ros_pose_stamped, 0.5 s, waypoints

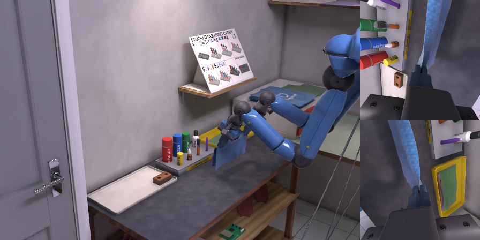R 524 114 173, 46 -1 -89, 89 -3 46, 3. L 530 320 173, 46 -1 -89, -89 2 -46, 2. Base. Camera -414 1703 938, 61 -71 -36, -76 -66 0
right_pose: {position: {x: 0.5244, y: 0.1138, z: 0.1732}, orientation: {x: 0.699, y: 0.676, z: 0.165, w: 0.167}}
right_gripper: {position: 0.0025}
left_pose: {position: {x: 0.5298, y: 0.3198, z: 0.1734}, orientation: {x: -0.679, y: 0.696, z: -0.167, w: 0.164}}
left_gripper: {position: 0.0024}
base: {forward: 0.0000, left: 0.0000, turn_left: 0.000}

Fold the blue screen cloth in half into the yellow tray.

right_pose: {position: {x: 0.5419, y: 0.0384, z: 0.1747}, orientation: {x: 0.689, y: 0.674, z: 0.187, w: 0.188}}
right_gripper: {position: 0.0027}
left_pose: {position: {x: 0.5449, y: 0.2453, z: 0.1742}, orientation: {x: -0.677, y: 0.687, z: -0.188, w: 0.186}}
left_gripper: {position: 0.0000}
